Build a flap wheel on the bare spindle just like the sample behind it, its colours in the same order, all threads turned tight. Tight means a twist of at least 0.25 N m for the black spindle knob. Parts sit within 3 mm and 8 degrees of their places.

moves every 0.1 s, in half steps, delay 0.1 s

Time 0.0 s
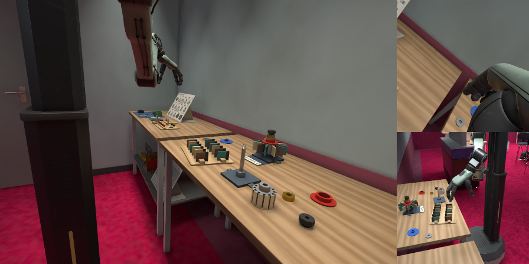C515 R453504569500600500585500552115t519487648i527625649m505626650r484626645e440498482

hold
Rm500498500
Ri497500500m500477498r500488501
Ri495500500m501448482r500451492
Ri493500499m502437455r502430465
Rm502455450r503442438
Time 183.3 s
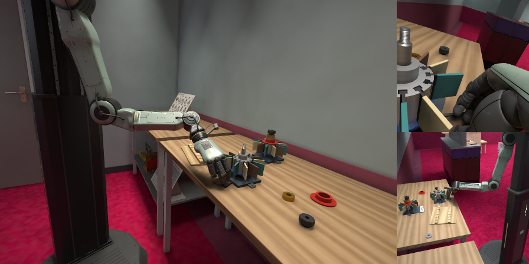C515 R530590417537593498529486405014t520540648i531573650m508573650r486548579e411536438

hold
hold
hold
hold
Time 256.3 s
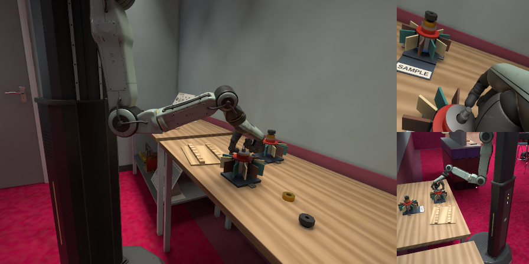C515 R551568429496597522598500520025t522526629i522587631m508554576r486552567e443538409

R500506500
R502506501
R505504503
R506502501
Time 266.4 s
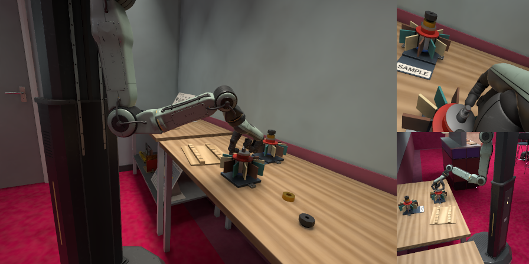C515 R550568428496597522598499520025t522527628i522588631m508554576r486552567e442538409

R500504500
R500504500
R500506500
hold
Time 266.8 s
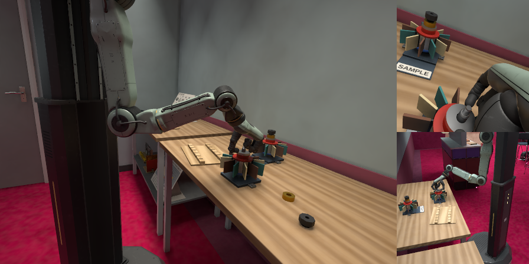C515 R551568428496597523598499520025t522527629i522588631m508554576r486552567e442538409

R500502504
hold
hold
R501498505
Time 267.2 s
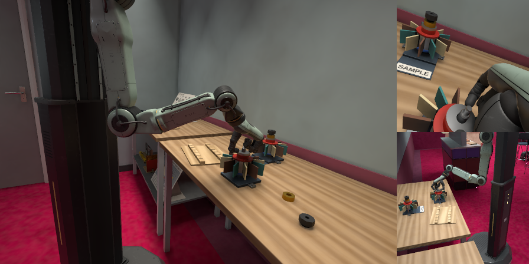C515 R551568429496597523598499520025t521527628i522588630m508554576r486552567e442538409

R502500504
R502502501
R500504500
hold
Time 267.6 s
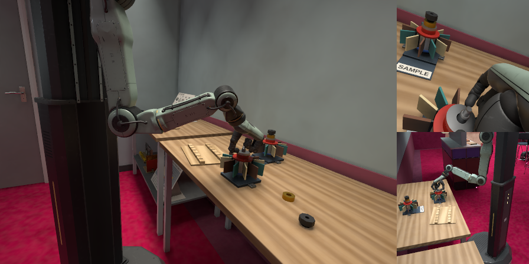C515 R551568429496597523598499520025t521527628i522588631m508554576r486552567e442538409

R499506502
R502504504
R504502505
R501502503
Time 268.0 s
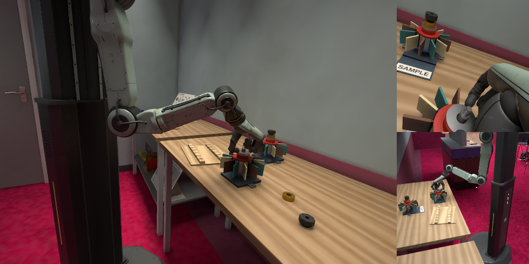C515 R551568429496597522598499520025t521526629i522587630m508554576r486552567e442538409

R499502502
R499504502
hold
R497506501t502513496i502487496
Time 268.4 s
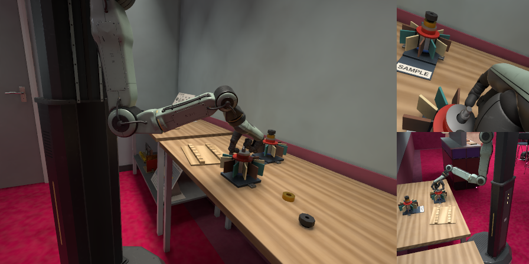C515 R551568429496597523598499520025t521526629i522587630m508554576r486552567e442538409

R499506502
R503502502
R504502505
hold
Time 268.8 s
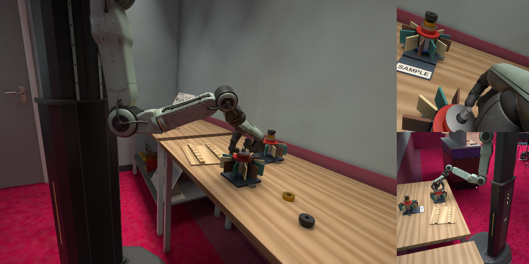C515 R551568429496597522598499520025t521526629i522587630m508554576r486552567e443538409

R505500503
R503500502
R503500499
R503502499
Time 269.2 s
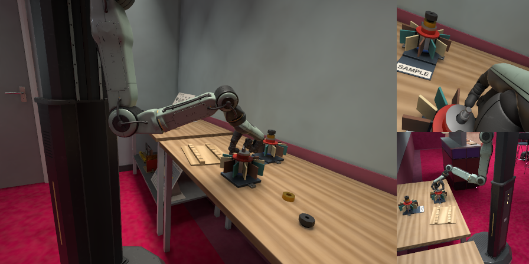C515 R551568429496597522598500520025t522526629i522586630m508554576r486552567e443538409

R502504501
hold
hold
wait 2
R502506501
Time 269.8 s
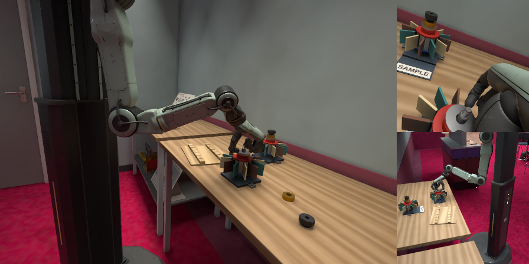C515 R551568429496597523598499520025t522526629i522587630m508554576r486552567e443538409

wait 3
R503508499
R503510499
hold
hold
R503500499500500500500
hold
R502502501
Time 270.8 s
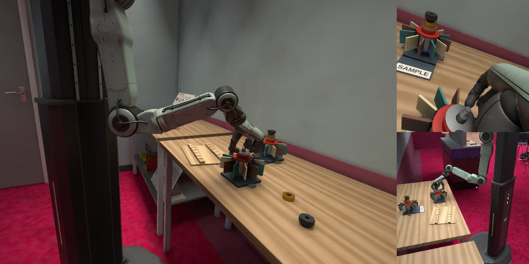C515 R551568428496597523598499521025t522525629i522586630m508554576r486552567e443538409

hold
R500500500
hold
hold
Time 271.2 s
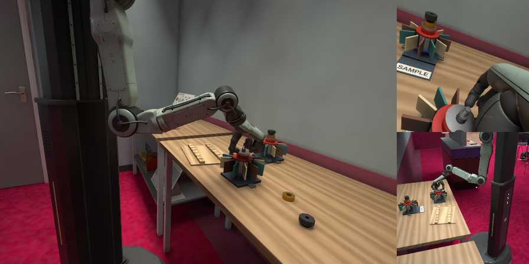C515 R551568428496597523598499520025t522526629i522587631m508554576r486552567e442538409

hold
Rt502513496i502489497
Rt501506499i501495499
Rt500499500i499500500
Ri500501500
Rt500499500
Rt500498500i500502500
Ri500503500m500500501r500500501
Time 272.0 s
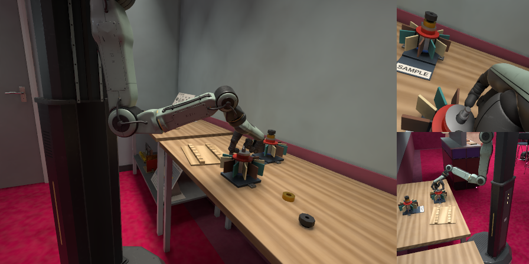C515 R551568428496597523598499520027t522524629i522588631m508554576r486552567e443538409

Rm500499506r500498505
Ri500501500m500500507r500497508
R502490497m500500507r500497508
R505478491m500500507r500499506
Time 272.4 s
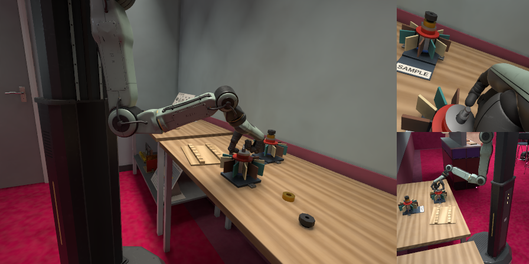C515 R551567428496597523598499520029t522523629i522590631m508553583r487549575e443538409

R524484475m500499506r500500504
R549498453
R565514439
R570524437m500500501r500500501
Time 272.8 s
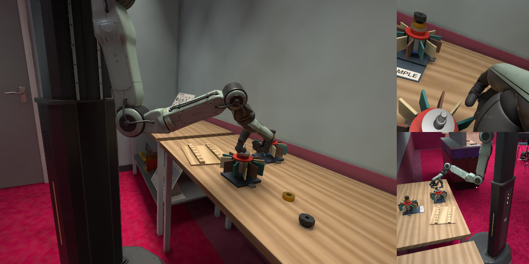C515 R561567419496597523598499521029t522523629i522590631m508552589r487549579e453536407

R570528437
R569528439500502500500
R567532440
R566534441501500498500
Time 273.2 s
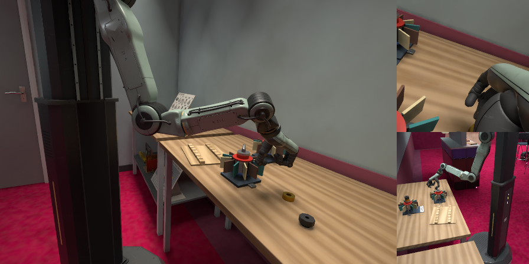C515 R576573405495597524598500520029t522523629i522590631m508552589r487549580e468532401

R556544450
R540556464
R525560478498502499500
R512558488
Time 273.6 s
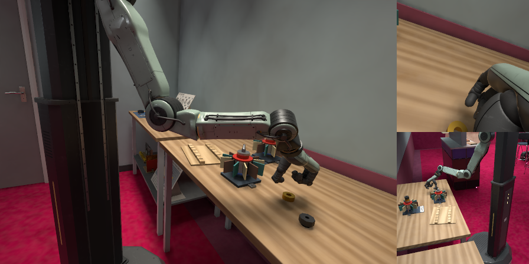C515 R586585397495597525598500521029t522523629i522590631m508552589r487549580e478527396

R503542495
R500524500
R500510500
hold
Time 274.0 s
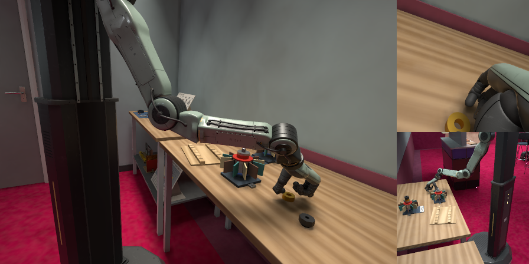C515 R587591396495597524598500520029t522523629i522590631m508552589r487549580e479527396

hold
R499512502
R499524502
R499524502
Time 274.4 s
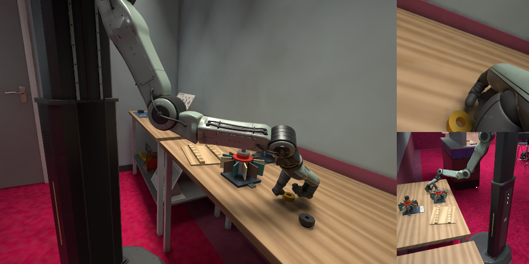C515 R587594396495597524598500520029t522523629i522590631m508552589r487549580e479527396

R498518499
R498510499
hold
R500500500
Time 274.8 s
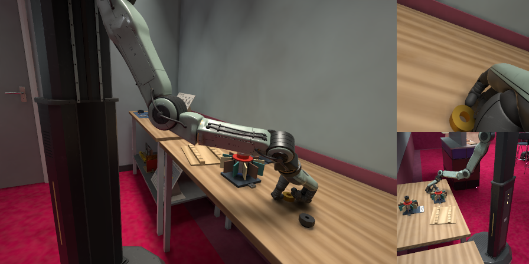C515 R587596396496597524598500520029t522523629i522590631m508552589r487549580e479527396

hold
Rt500501500i500499500
Rt500504500i500495500
hold
Rt500505500i501495500
Ri501495500
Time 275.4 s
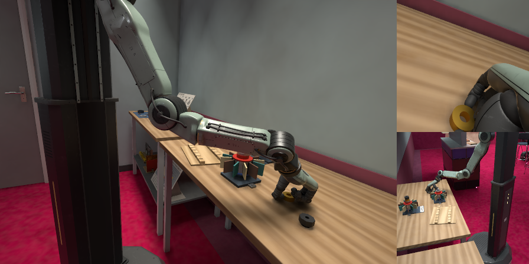C515 R587596396496597524598500520022t522527629i522585631m508552589r487549580e479527396

Rt500503500i501495500
Rt500500499i500498499
Rt500504498i500495497m500500497r500500497
Rt500508497i501491496m500499496r500500496
Rt501509497
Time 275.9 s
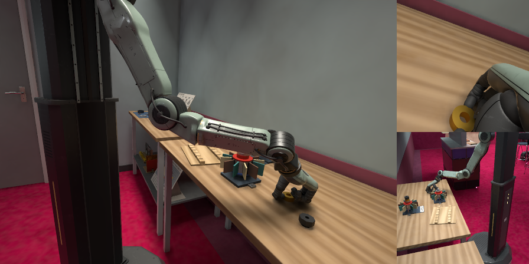C515 R586596396495597524598500520019t522529628i523582630m508552587r487549577e479527396

Rt501510497i502489497m500500496r500500497
R500496500t501510497m500500496r500500497
R500492500m500500496r500500497
R500476500m500500496r500501497
